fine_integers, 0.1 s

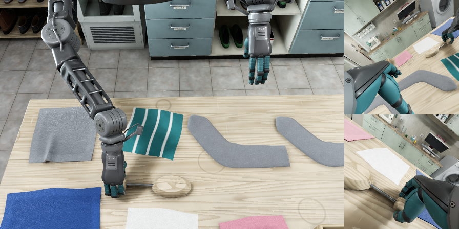R 759 -68 25, -1 0 -100, 100 -7 0, 41, tips 15 18 124, 21 73 125, 4 75 125, -12 75 122. L 494 353 255, 0 0 -100, -100 0 0, 96, tips 15 12 123, 21 -106 124, 4 -106 125, -13 -107 122. Base. Camera 1162 93 932, -59 1 -80, 4 100 -2
75890,-6777,2479,-22940,-21436,81,4070,1512,1818,12418,2091,7314,12522,418,7461,12546,-1236,7490,12175,49350,35300,25472,-22217,22211,-1,9600,1505,1197,12309,2111,-10564,12424,398,-10618,12530,-1255,-10691,12154,0,0,0

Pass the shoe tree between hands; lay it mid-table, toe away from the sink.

75896,-6761,2464,-22939,-21434,76,3305,1512,2218,12418,2092,6983,12523,418,6961,12546,-1236,6991,12175,49351,35303,25470,-22217,22212,-1,9600,1502,1196,12309,2112,-10564,12424,398,-10618,12530,-1257,-10691,12154,-1,-21,-2
